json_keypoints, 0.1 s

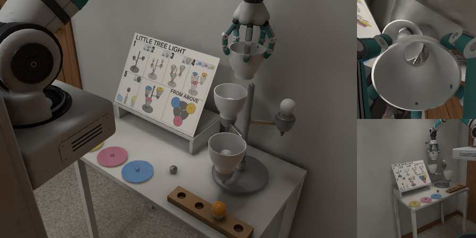R 716 -143 434, 0 0 -100, -53 -85 0, 106, tips 0 -62 147, 59 -19 147, 36 49 147, -35 49 147, -58 -19 146. Base. Camera -235 -526 845, 69 46 -55, 56 -83 0
{"arm": {"points": [716.2, -143.0, 553.8, 749.6, -89.7, 433.7, 682.5, -196.3, 433.8], "thumb": [0.0, -62.2, 146.7], "index": [58.6, -19.1, 146.5], "middle": [35.8, 48.9, 146.8], "ring": [-35.5, 48.6, 146.5], "little": [-58.1, -19.0, 146.4]}, "base": [0.0, 0.0, 0.000]}

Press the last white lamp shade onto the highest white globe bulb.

{"arm": {"points": [715.9, -194.9, 557.7, 748.5, -150.0, 437.6, 682.7, -239.8, 437.8], "thumb": [0.0, -53.0, 146.3], "index": [43.5, -14.2, 145.4], "middle": [26.7, 37.1, 145.8], "ring": [-26.1, 36.8, 145.4], "little": [-43.1, -14.1, 145.3]}}
